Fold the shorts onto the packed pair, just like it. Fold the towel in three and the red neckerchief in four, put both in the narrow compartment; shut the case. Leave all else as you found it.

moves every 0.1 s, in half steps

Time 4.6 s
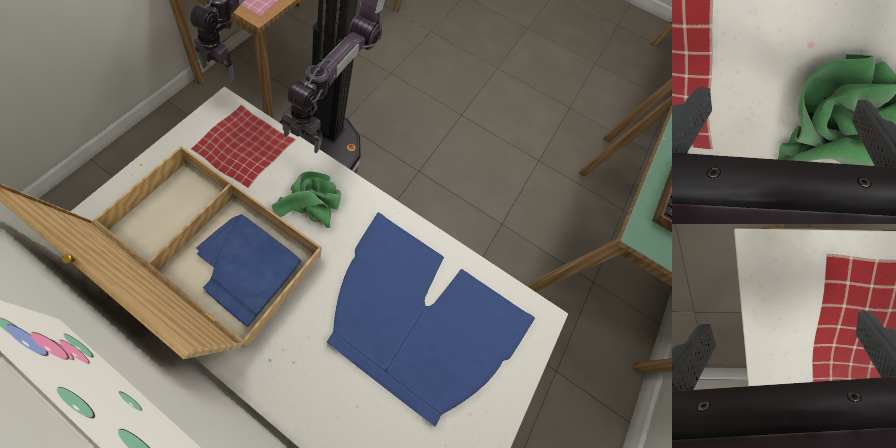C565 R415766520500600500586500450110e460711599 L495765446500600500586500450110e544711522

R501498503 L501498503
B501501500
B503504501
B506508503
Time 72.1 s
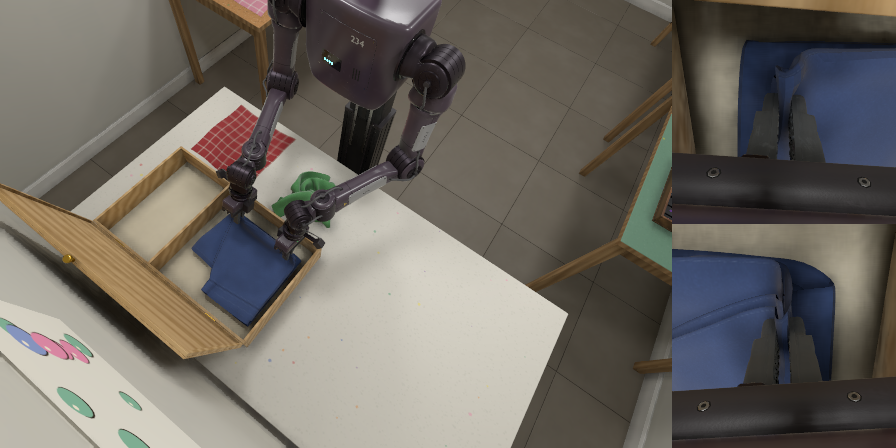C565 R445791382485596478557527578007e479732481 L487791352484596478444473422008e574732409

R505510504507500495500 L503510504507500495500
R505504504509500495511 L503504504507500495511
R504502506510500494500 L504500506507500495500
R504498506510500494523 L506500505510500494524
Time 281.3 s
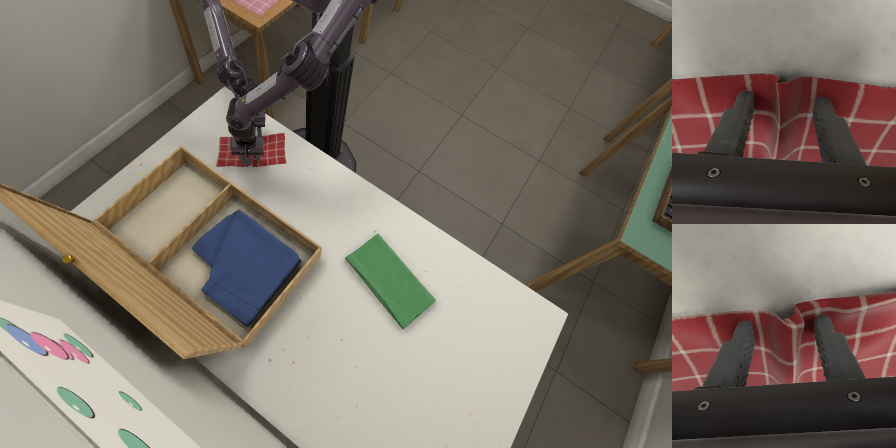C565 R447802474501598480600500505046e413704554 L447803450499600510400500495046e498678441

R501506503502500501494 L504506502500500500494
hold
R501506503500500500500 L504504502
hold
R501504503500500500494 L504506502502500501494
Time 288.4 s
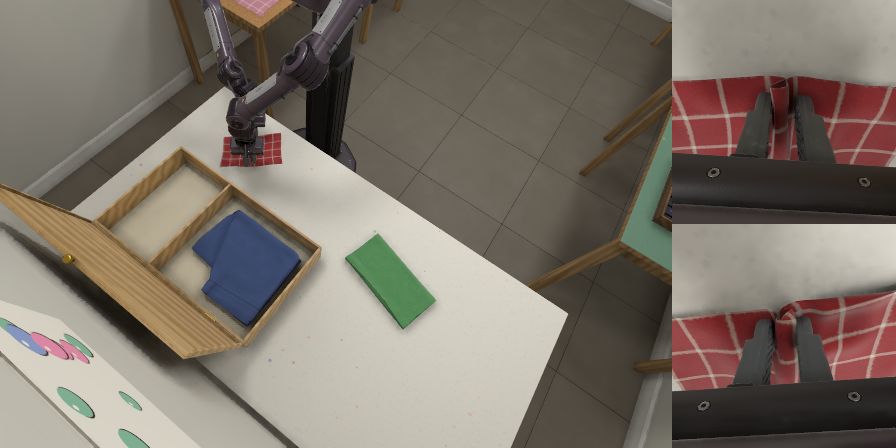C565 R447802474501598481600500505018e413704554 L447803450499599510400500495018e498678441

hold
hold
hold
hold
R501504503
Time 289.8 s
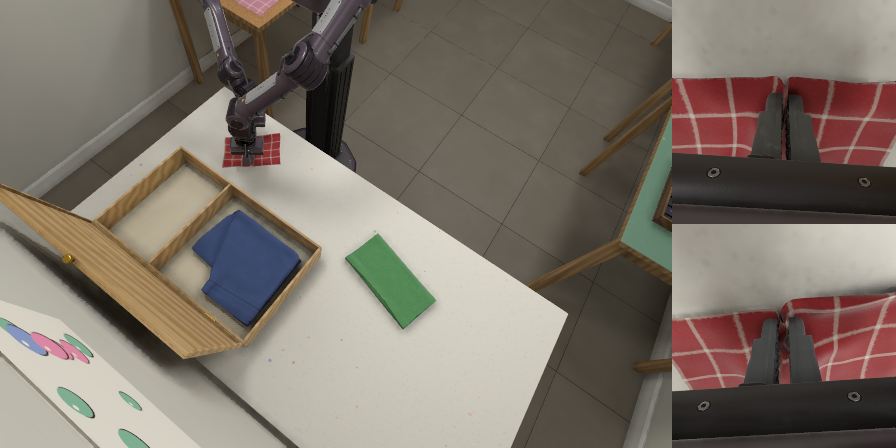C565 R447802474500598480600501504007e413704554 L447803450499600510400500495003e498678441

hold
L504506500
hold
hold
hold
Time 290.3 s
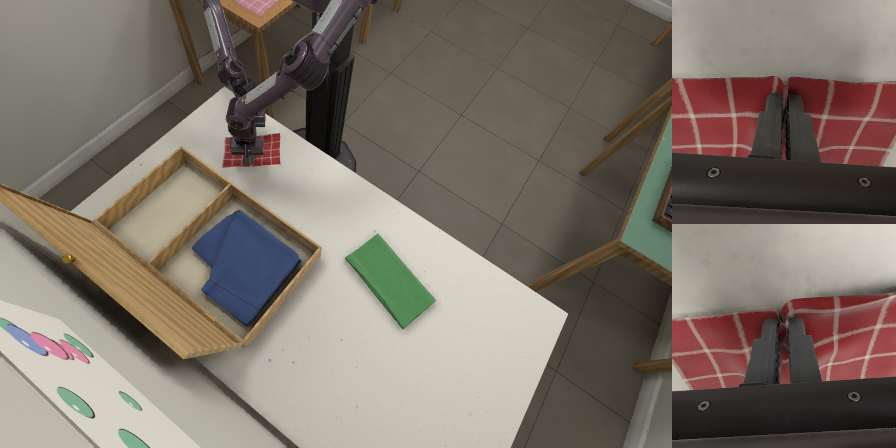C565 R446802474500598480600501505007e413704554 L447803450499599510400500495003e498678441

R500504504
hold
R501506503
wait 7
R501504503
hold
hold
R501506503
hold
hold
R501504503
hold
hold
R501506503
hold
L504504500
R500504504
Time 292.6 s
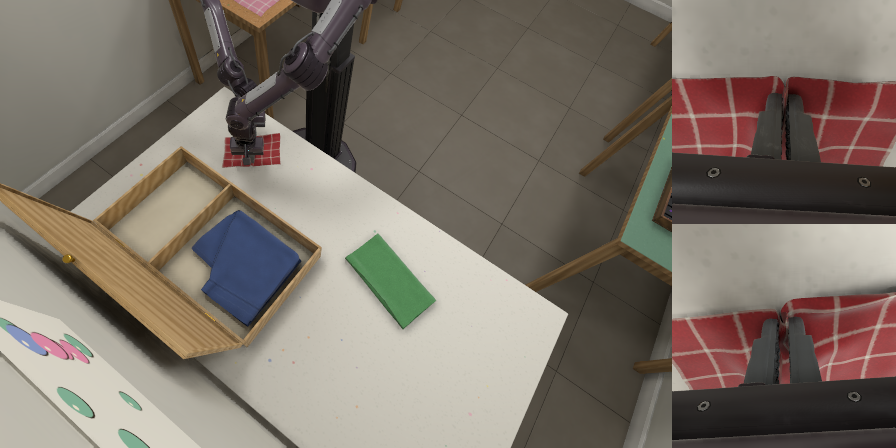C565 R446802474500598480600501505007e413704554 L447803450499599510400500495003e498678441

L504506500
R501506503
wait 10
R501504503
hold
R501506503
hold
L506504501
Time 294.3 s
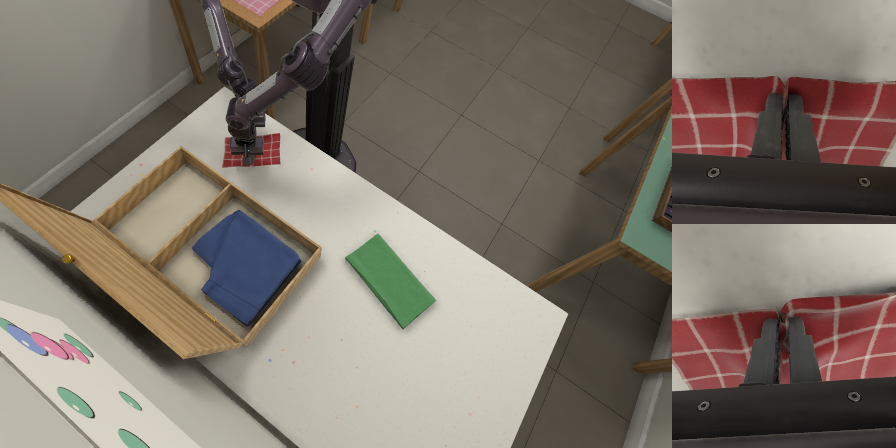C565 R446802474500598480600501505007e413704554 L447803450499599510400500495003e498678441

hold
L504506500
R500504504
hold
hold
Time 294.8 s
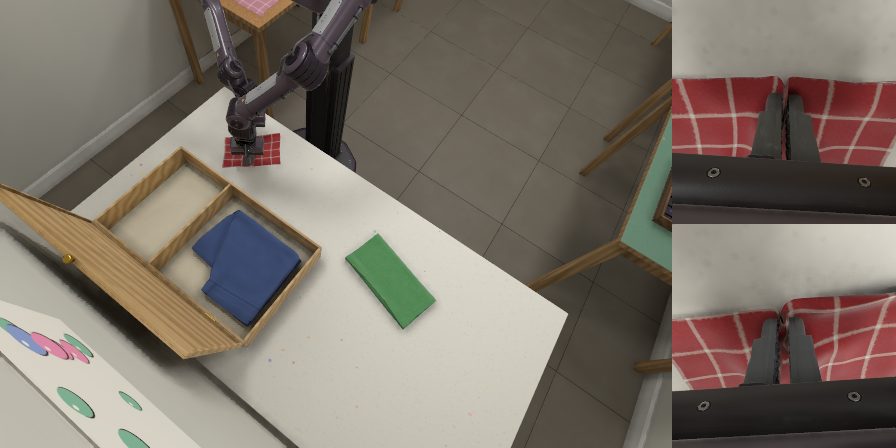C565 R446802474500598480600500505007e413704554 L447803450499599510400500495003e498678441

hold
R501500503 L504500500
R500492504 L504492500
R500480504 L504480500501500503500
R503470504502500501500 L504468500
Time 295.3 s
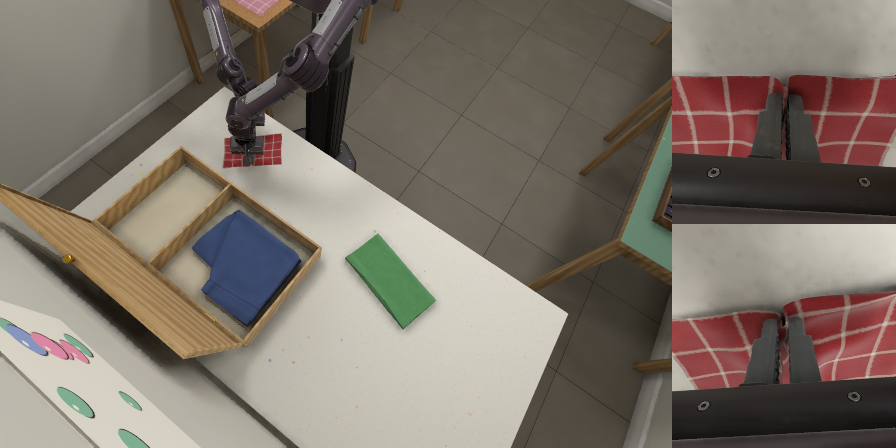C565 R446800474500598481600501505007e413704555 L448801450499599510400499495003e499676438

R505466504 L503464499
R503468504 L503466499
R501476503 L503474499
R499484502501498503500 L503484499
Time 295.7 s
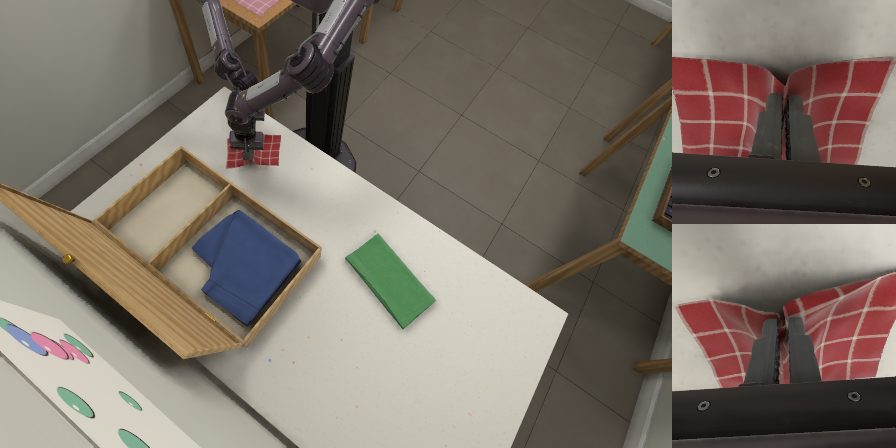C565 R446794474500598481600501505007e412703557 L448794450498599511400499495003e502672434

R499492502 L501492498499500502500
R501498503500500500500
L503500499500500500500
hold
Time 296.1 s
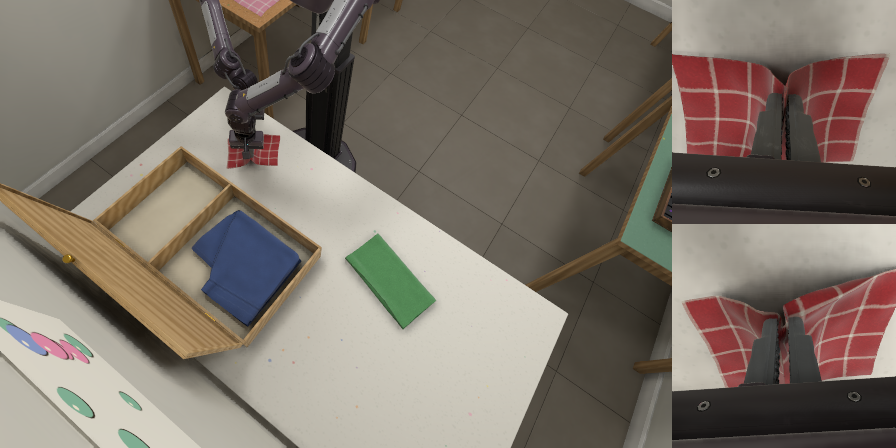C565 R446793474500598481600501505007e412703557 L448793450498599511400498495003e502671433

hold
R502492501 L503492499
R502484501501500503500 L502482501499500502500
R503470499500498504500 L502468501498498504500
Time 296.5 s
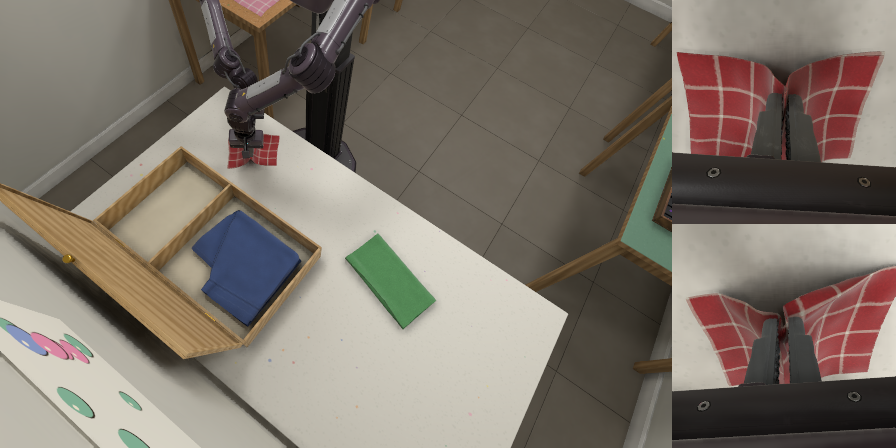C565 R446791474499598481600502505007e412703557 L448791450497599511400498495003e503670432

R500456496499496506500 L502454501499494506500
R495444493498490508500 L502444496500490509500
R489440490499484511500 L502440492499484511500
R478448480499476511500 L496448485499476511500e536472473
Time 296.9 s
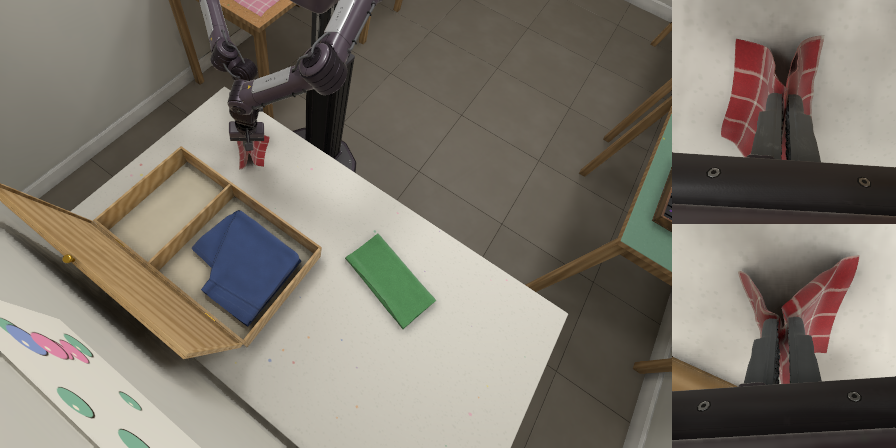C565 R445779473494598480599508513007e411703558 L448779449490599509401491487003e511664425

R471460472499470511500 L494460477499472511500
R466470465496468512500e477486466 L491470473497470510500
R465478463497468510500e470480465 L491478473497468510500
R462488459497470510500 L486488469496468509500
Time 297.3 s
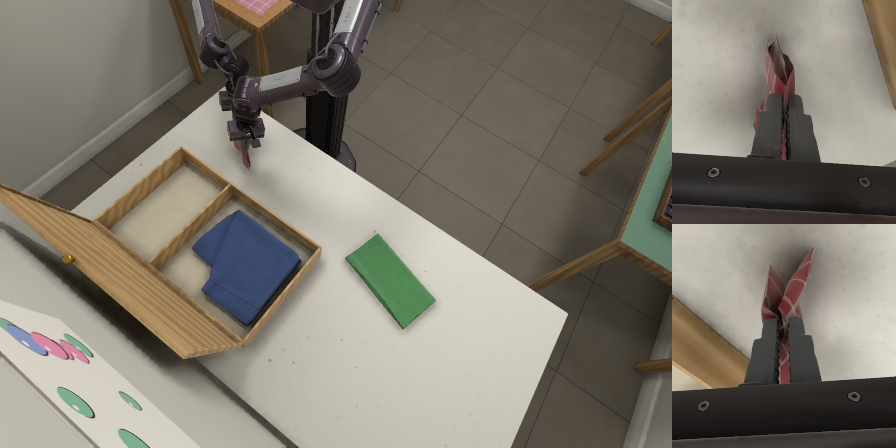C565 R437772465492597477592517536007e407700552 L446772443481598504408484465003e518661421

R462496455496470509500 L484496465496470509500
R459498453496472507500 L482500464496472509500
R459498451495474506500 L478498463496474509500
R465498454496478505500 L479498465495478506500
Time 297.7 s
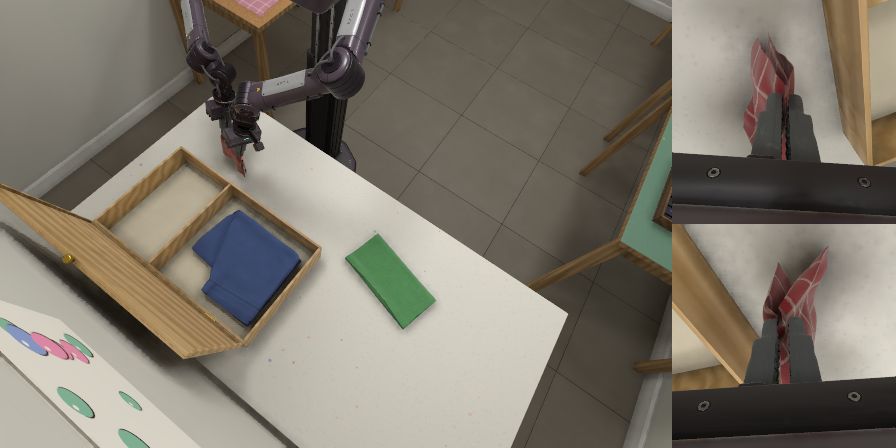C565 R428772454491596472581523554007e402696545 L441772434475597496419476446003e520663421

R471498464498484504500 L482498469496482503500
R482498473496490503500 L488498479499488502500
R489498486497494501500 L495498488499494502500
R495498496499496502500 L497498496
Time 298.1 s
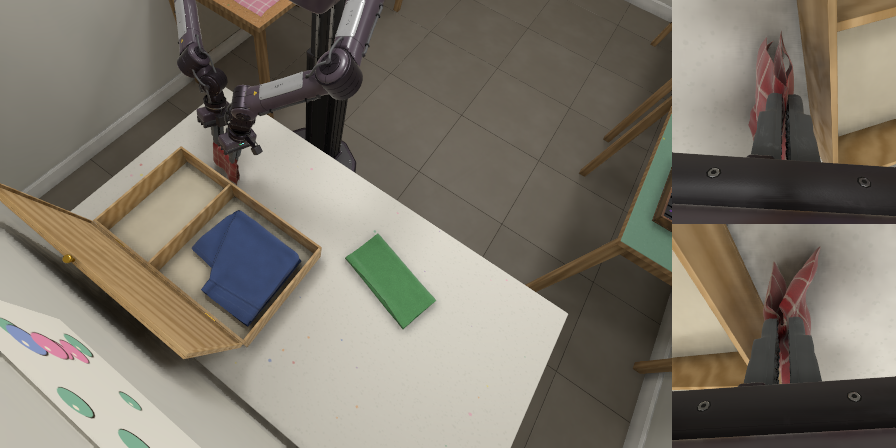C565 R423772447493595470575525561007e400693541 L438772429474596492425474439003e519664422

R500498500
hold
hold
hold
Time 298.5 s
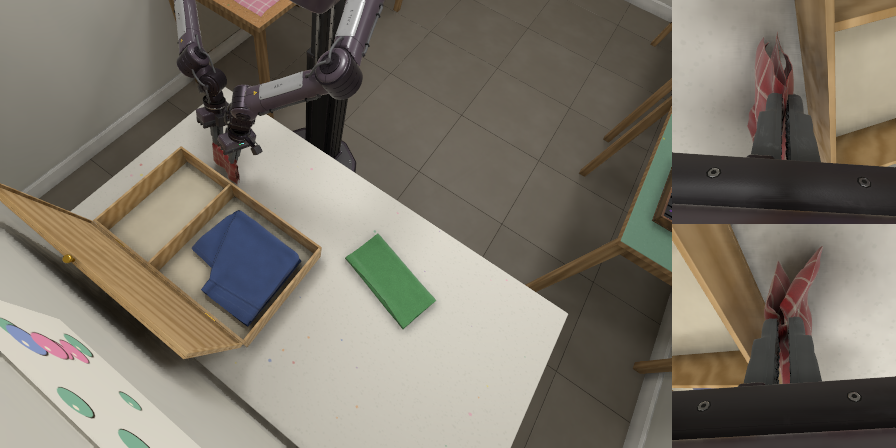C565 R423772447492595469574526562007e400693541 L438772429474596492425474439003e518664422

hold
R501500503
hold
hold
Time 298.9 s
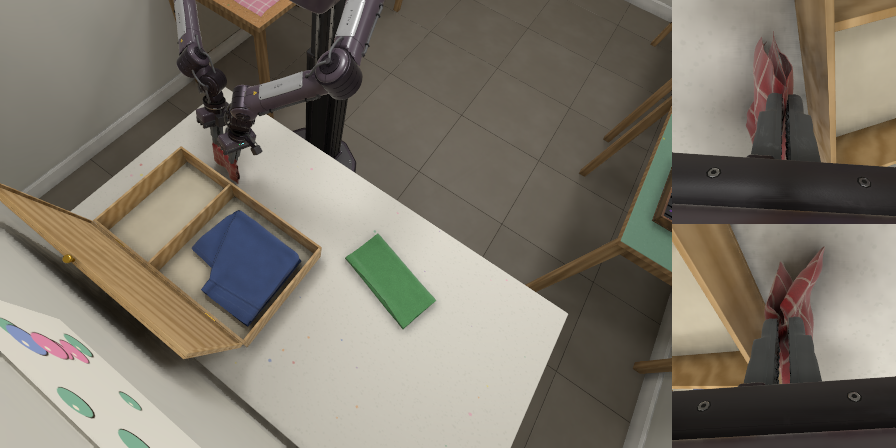C565 R423772447492595469574526562007e400693541 L438772429474596492425474439003e518664422

R501498503
L502498501500498500500
hold
hold
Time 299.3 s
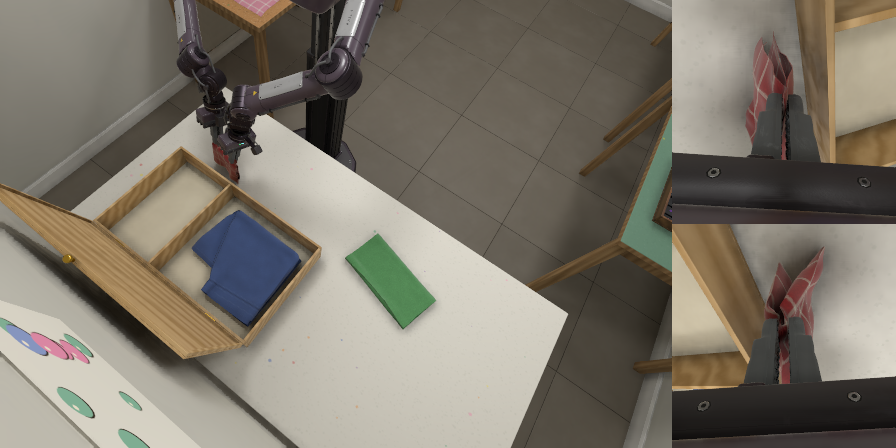C565 R423772447492595469574526562007e400693541 L438772429474596492425474439003e518664422

hold
hold
hold
R502502501 L501504503
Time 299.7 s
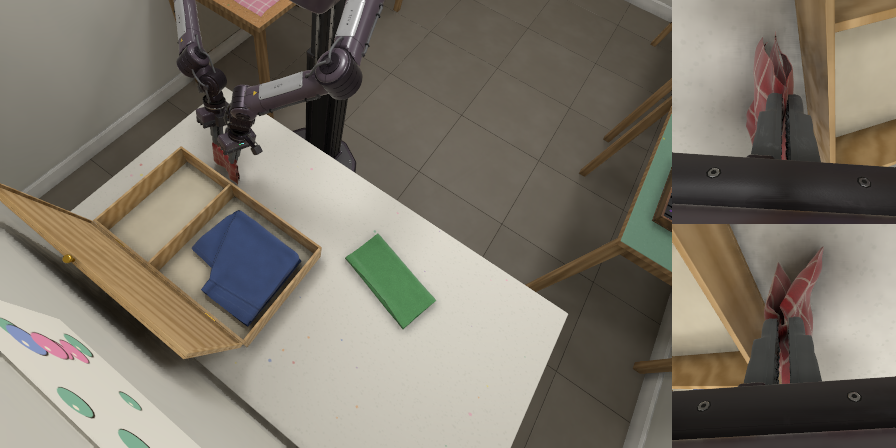C565 R423772447492595469574526561007e400693541 L438772429474596492425474439003e518664422

R501508503 L503508504
R505512507 L508514506
R511516510498500499500 L513518511499500502500
R519516516 L519516516498500504500e506508501
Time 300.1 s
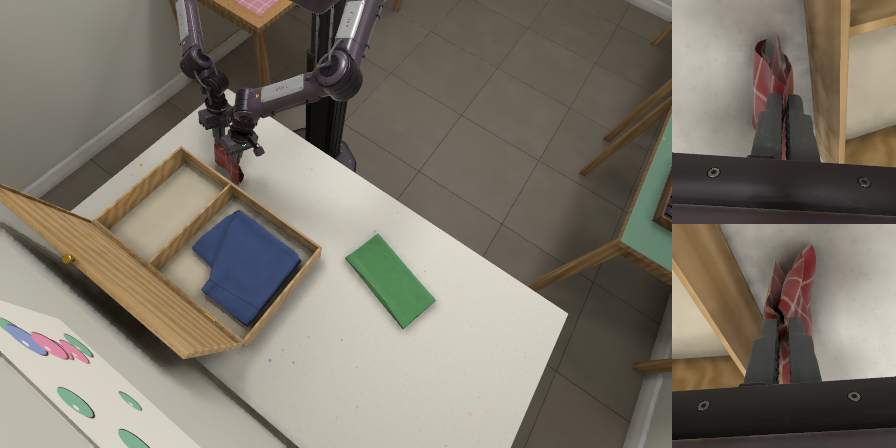C565 R424776449492595469575526561007e400694542 L439776430473596491426474439003e519666423

R525514521496500503500 L525514521498500504500e510504498
R529514523496500505500 L527514522496498505500
R527516522497500505500 L527516522496498505500
R523518520497500505500 L525518521496500505500
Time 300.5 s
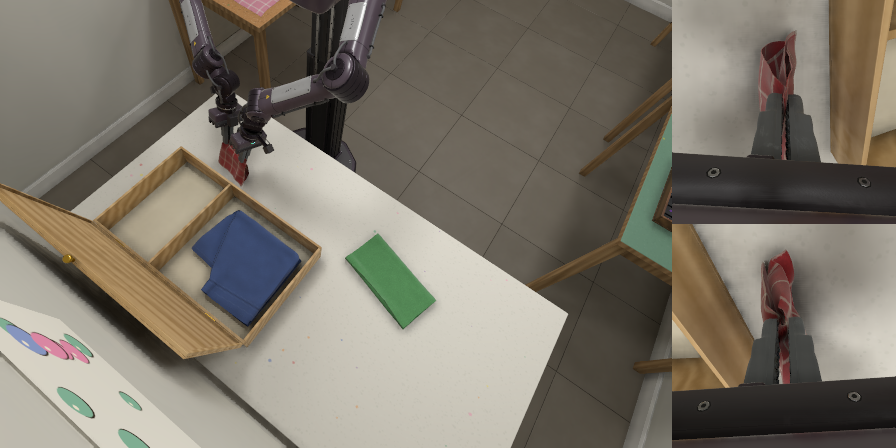C565 R430779453489594467574530561007e401695545 L445779435470595488427470439003e523667422

R522520520496500505500 L524520519496500505500
R522522520496500505500 L522522520497500505500
R524522519496500505500 L522522520497500505500
R524522519496500505500 L524522519495500506500
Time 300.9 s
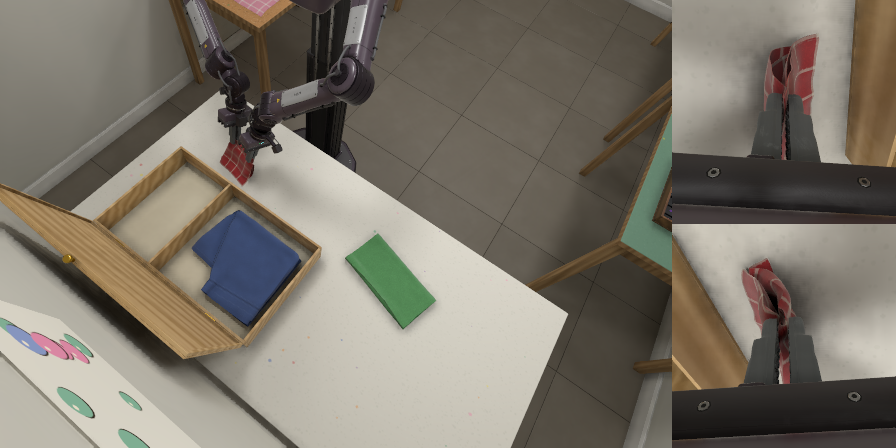C565 R434784457487592464573534560007e401695547 L449784438467594487428466440003e526670423

R522522518495500506500 L522522518495500506500
R520522519495500506500 L522524520496500505500
R520522519496500505500 L521524517496500505500
R521524517496500505500 L522524518495500506500
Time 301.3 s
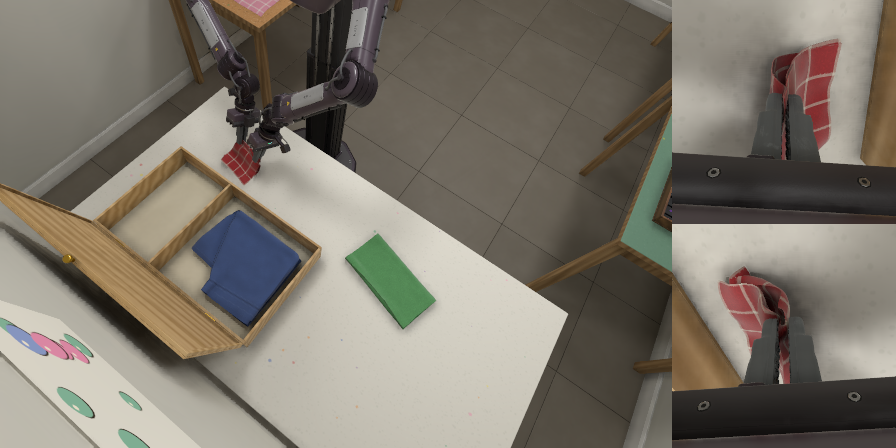C565 R439790461482590461571539558007e402696546 L454790443463591483429460441003e529673424

R522524518496500505500 L521524517495500506500
R520524519495500506500e507502481 L522524520496500507500
R521524517495500506500 L519524516495500506500e515524514
R518522513496500505500 L517522515496500505500e517526515
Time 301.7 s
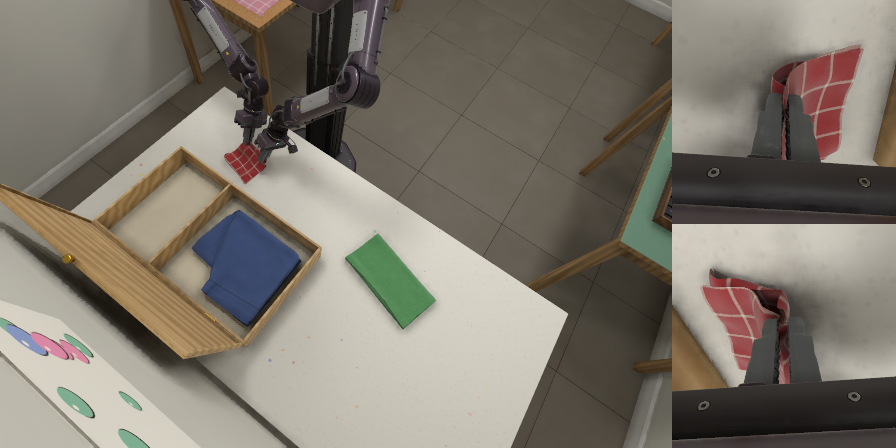C565 R444795464478588458569544557007e404697543 L459796446459589480431456443003e531678427

R517520515496500505500 L515518514496500505500e515522514
R512514512 L511512510e514518512
R505506507499500502500 L506508505498500504500e512514508
R503502504 Le507508504
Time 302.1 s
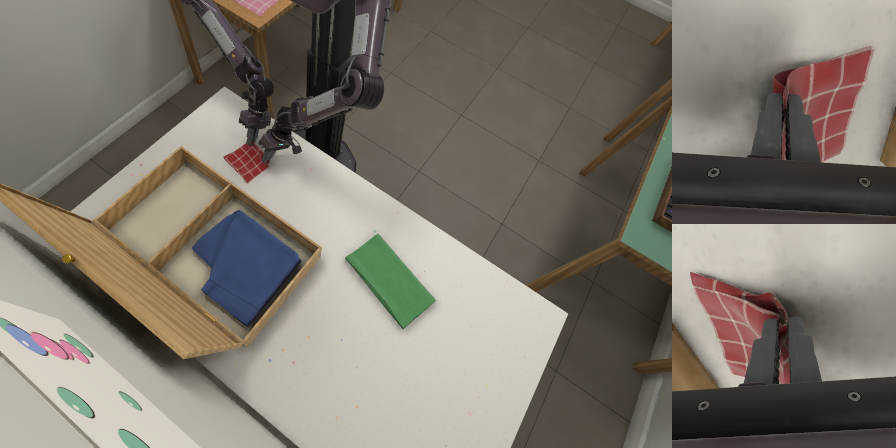C565 R446798466477587456569547556007e406698541 L461799448457588478432453444003e535682429

R501500503 L501500503
hold
hold
R503498504500500500497 L503498504500500500510
R506498505500500500506 L505498507501500498500
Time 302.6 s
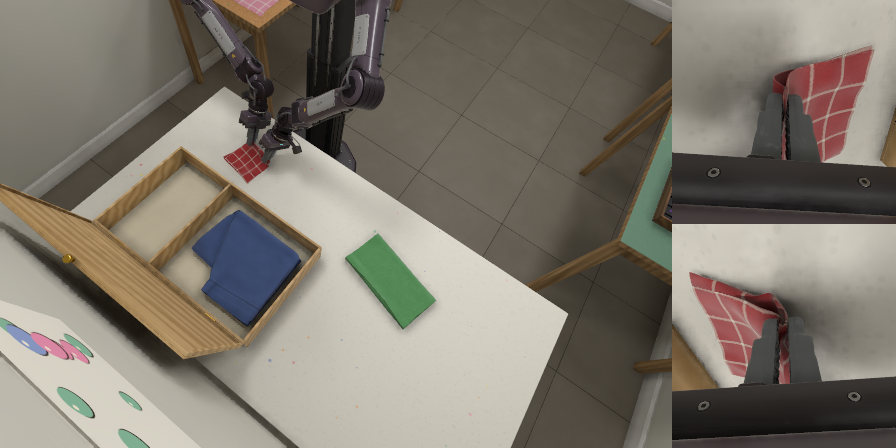C565 R446798466477587456569547556007e406698541 L461798448457588478432453444003e535682429

R510500507501500498500 L508498511
R513498509502500496522 L510498512502500496520
R515496510504500497500 L514496513504500495500
R516496512504500495535 L515494514504500495512
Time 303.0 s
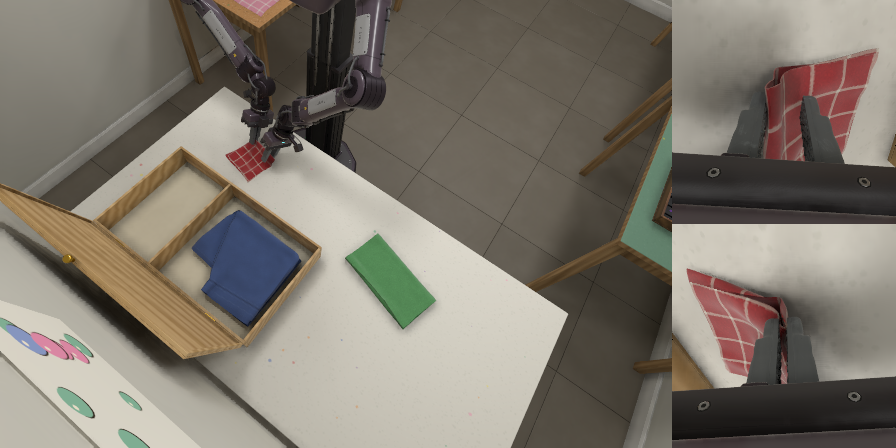C565 R449798468478588458569544557012e406698542 L463798450459589480431456443025e536682429

R515494514505500494500 L515494514505500494500
R513494515506500492519 L516492512506500492507
R514494518507500490500 L517490511507500490500
R511490519507500490500 L519490512507500490500
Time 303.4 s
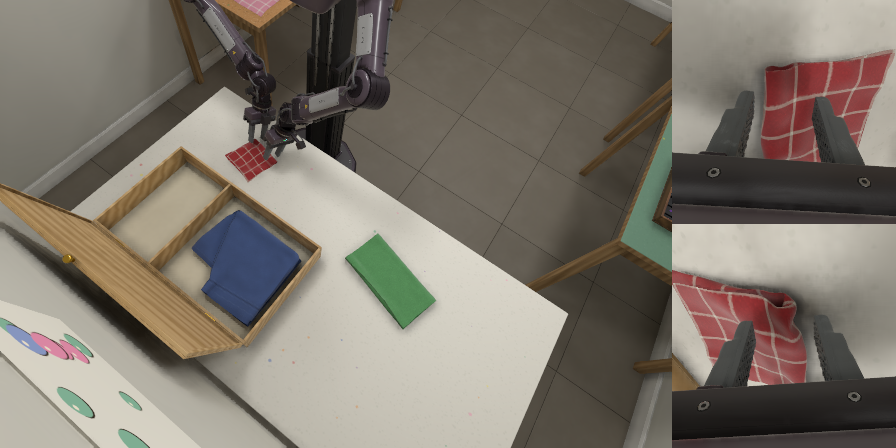C565 R452797471484591462572537559045e406699546 L467797453465592484428463441045e539681428

R513482520510500489500 L519484512508500488500
R510478521512500488500 L519476507510500485500
R505474518512500488500 L518474500509500487500
R499472515511500492503 L515472496508500488504
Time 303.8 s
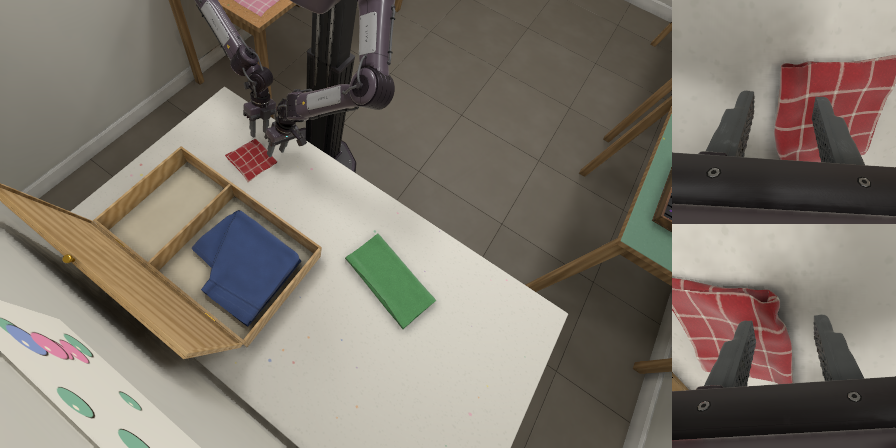C565 R454792475492595470575526561045e405700552 L471792454474596491425474439045e541678426

R495472515512500495500 L515472492505500489500e501480489
R492472516511502496505 L514470489504500491505e499478488
R488472516507502499500 L511472487502500492500
R488474516506502501500 L510474489501498494500
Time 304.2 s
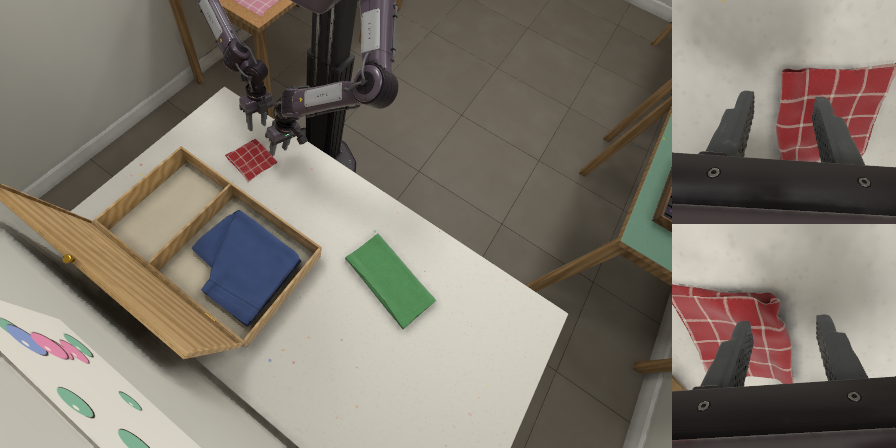C565 R452786478494597477576519562050e406700557 L474786451481598494424481438045e542673424

R490482511506502501500 L508482493500498496500
R495490506 L503488495
hold
R501498503
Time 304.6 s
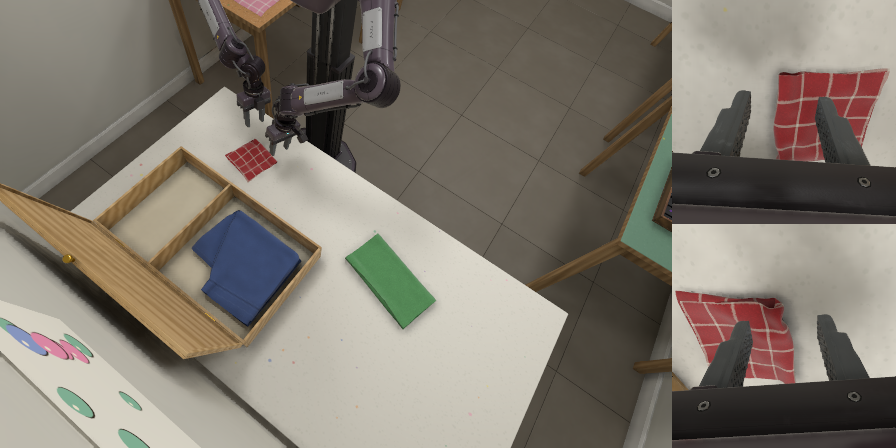C565 R450783480494598480576518562050e407700559 L475783450483598494424483437050e543672423

hold
hold
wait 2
R497496501 L509494495500496500500
R494490504502500501500 L518490486501492498503
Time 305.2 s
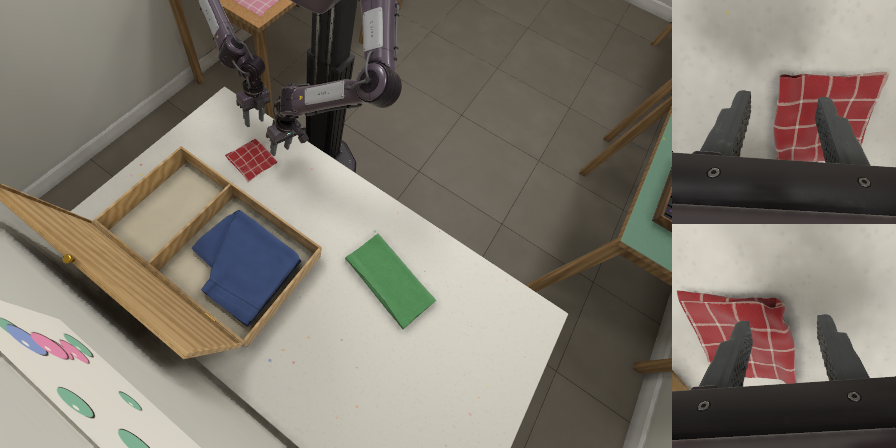C565 R450783480494598480576518562050e407700559 L476782449483598494425483436050e543672423

R488484507502502501500 L531484473501484498500
R482478509501502503500 L543478463501476498504
R475474510503504504500 L553474450502470496500
R472472511501504503500e499498511 L560470442504468495506
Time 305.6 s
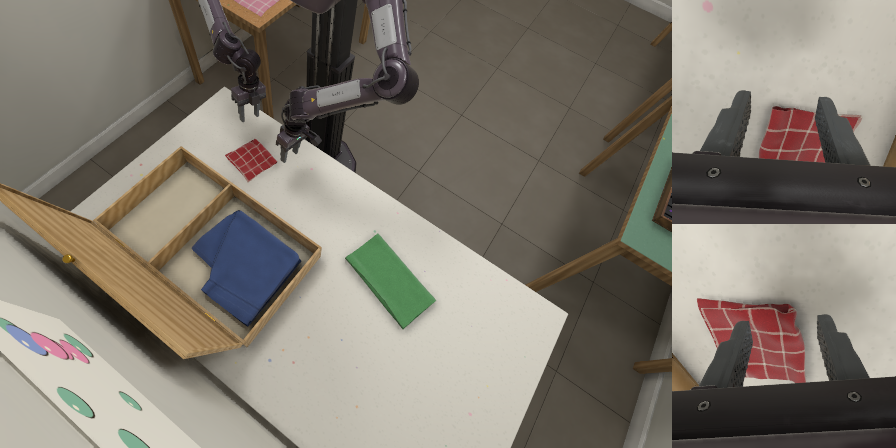C565 R445778481492598482577518561050e407701562 L486778439487599492439486422051e553667422

R472470511500504504500e495496511 L563470440504466497500
R472470511500504504500 L563472440502466496500
R474472512501504503500 L561474439502466496500
R472474511499506502500 L561474439504466497503e544464506
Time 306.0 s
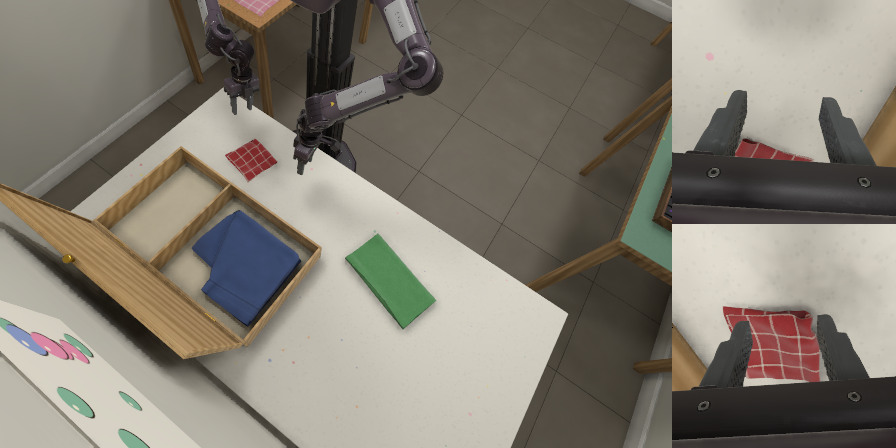C565 R439771483489598482579520558050e407700565 L500772425491599492461489408059e566660424

R472474511498506504500 L564476438504466497500
R473474509498504504500 L562476437504466497500
R473476509498504504500 L563478435504466497500
R474478512496506503500 L561480434504468497503
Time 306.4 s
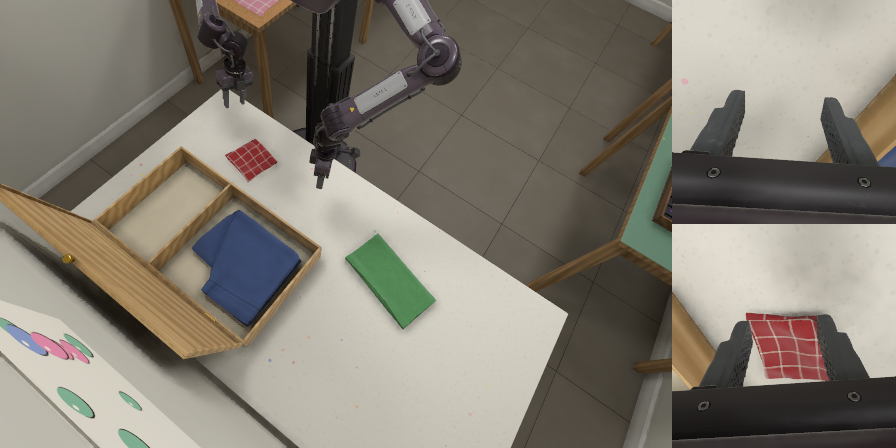C565 R433766485486597481581523555050e407699568 L514767410495600493487492401062e576653427

R474478512496506503500 L561482434504468497500
R473478509496506503500 L561482434503466499500
R473478509495506502500 L561482434503466499500
R473478509495506502500 L564484433504468497504
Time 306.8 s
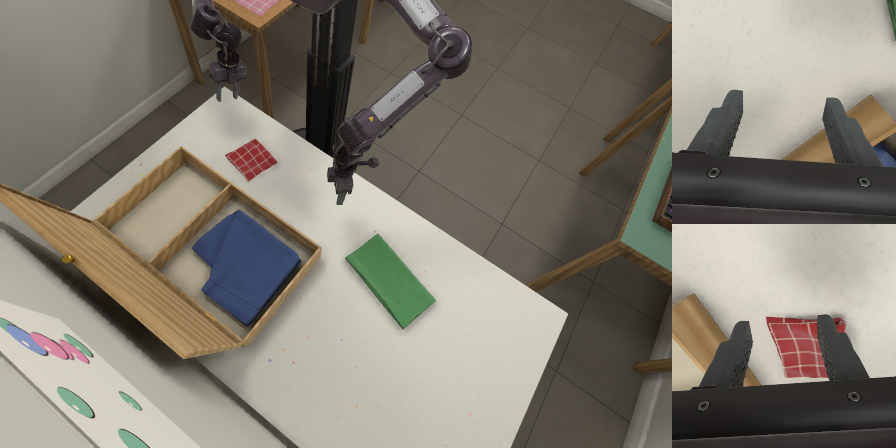C565 R427761487483596478583526550050e405697573 L528763395497600495512495401066e581650429

R475478510495506502500 L563484431504468497500
R475480510495506502500 L561484430503468499500
R475482510492506503500 L559484429503468499500e490494493
R475482510492508503500 L559486429503468499503e483498489
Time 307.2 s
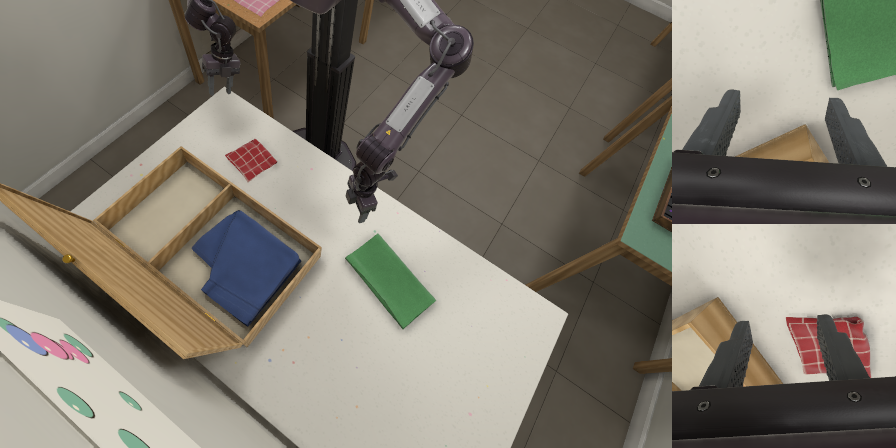C565 R422756488480595474584530544050e402693577 L542760378499600497537498407069e581648429

R475482510492508503500 L560486427501468498500e476504486
R476482508490506502500 L561488430503468499500
R478484509490506502500 L554488435503472499500
R480488508493506501500 L547492445501476498500
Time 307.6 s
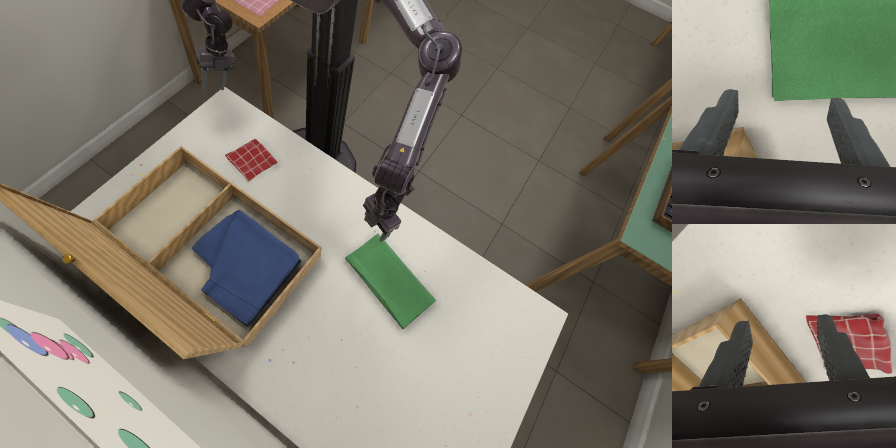C565 R417753490477592469586534538050e397686583 L555758363500600500557500418069e575650425

R488492507495504502500 L533494460501484498500
R491494505495502502500 L520496478500490500500
L508496493
hold
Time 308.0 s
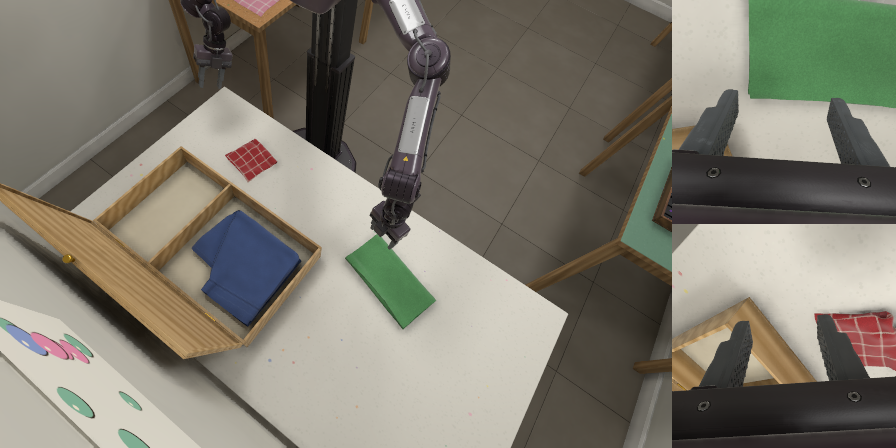C565 R415752490476591467586535536050e395682585 L559758358500600500562500422069e569652423

hold
hold
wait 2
R498500504 L498496504
L497496505
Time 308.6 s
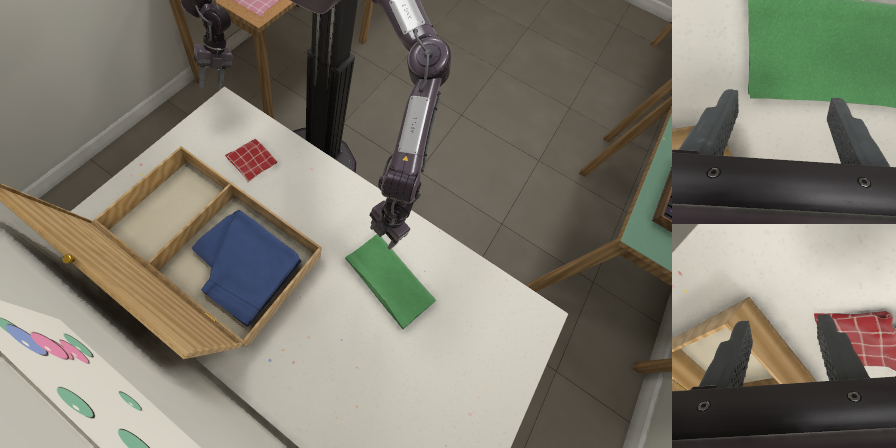C565 R415752490476591467586535536050e395682585 L559758358500600500562500422069e569652423

hold
hold
hold
R498504504 L498500504
R498514504e500518496 L498510504e493514496
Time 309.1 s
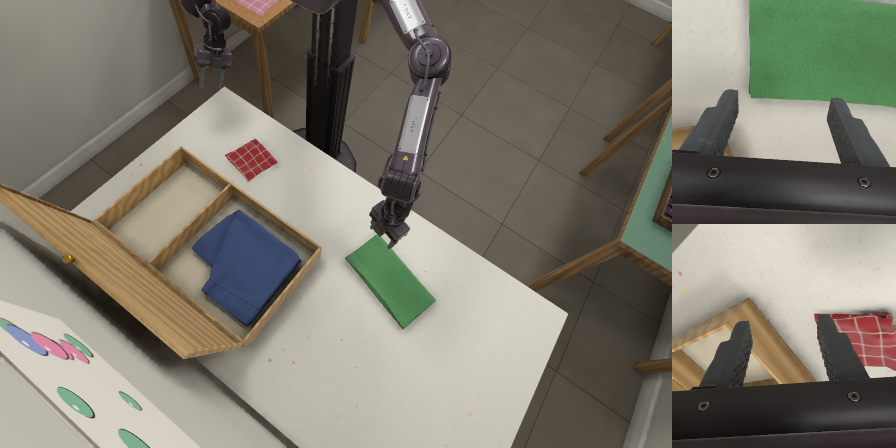C565 R415752490476591467586535536050e394682585 L559758358500600500562500422069e569652423

R501528503e501536494 L500524504e495530497
R501540503e502546496 L500538504e495542497
R499550502e501544498 L501548503e490550497
R498554504e499542497 L499552502e487552496
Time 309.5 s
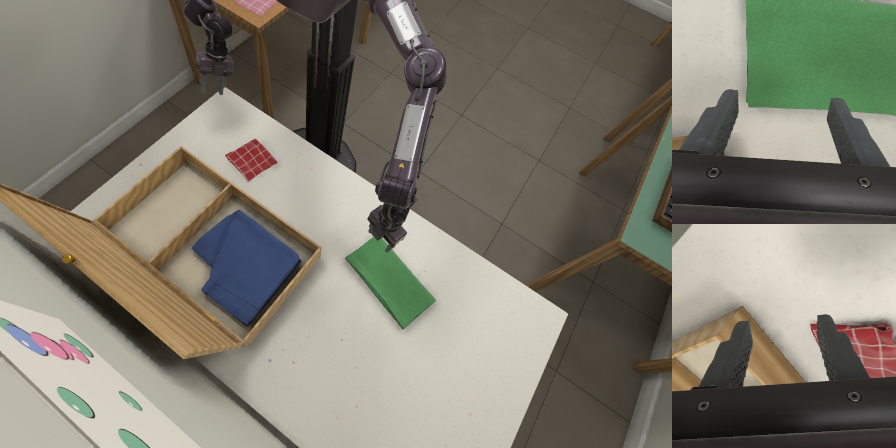C565 R415761490476591467586535536050e394690585 L559767358500600500562500422069e569661423

R500550504e499544497 L498548504e490548497
R501542503e502546496 L498538504e496544498
R500540504e502546496 L501536503e496544498
R498542504e502546496 L501540503e492546498
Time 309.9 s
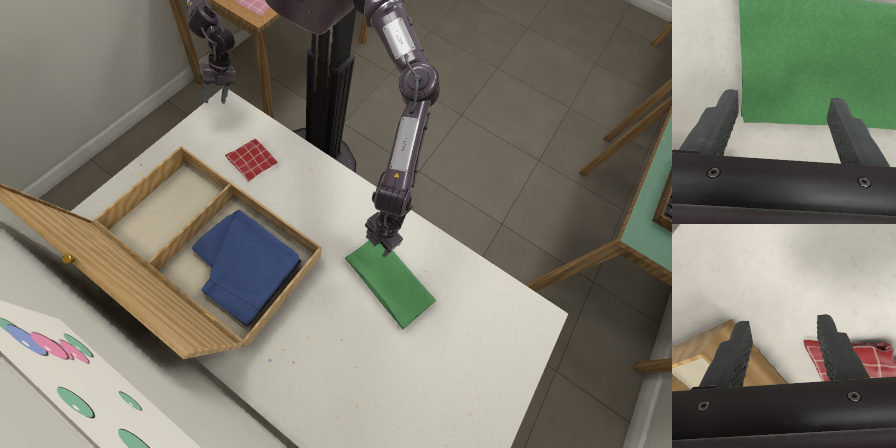C565 R415771490476591467586535536050e394700585 L559777358500600500562500422069e568671423

R499544502e502548496 L500540504e494546499
R499542502e502548496 L500540504e495546497
R501536503e504548495 L499534502e498542499
R501524503e504544495 L499520502e500532500
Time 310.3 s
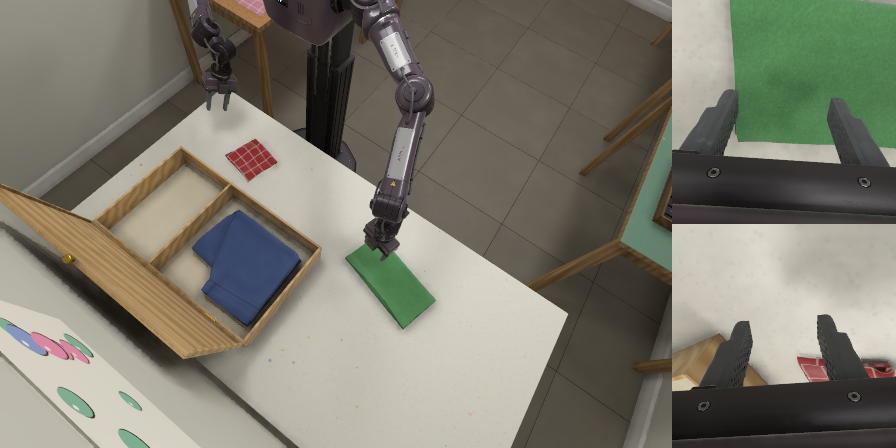C565 R415781490476591467586535536050e394710585 L558786358500600500562500422069e569680423

L500506504
hold
R498500504
hold
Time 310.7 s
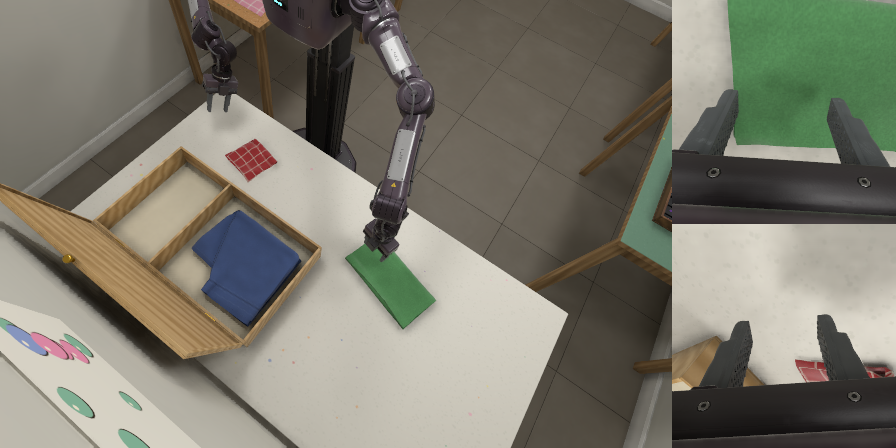C565 R415782490476591467586535536050e394712585 L559787358500600500562500422069e570682423

hold
L499510502
L500524500
L500536500
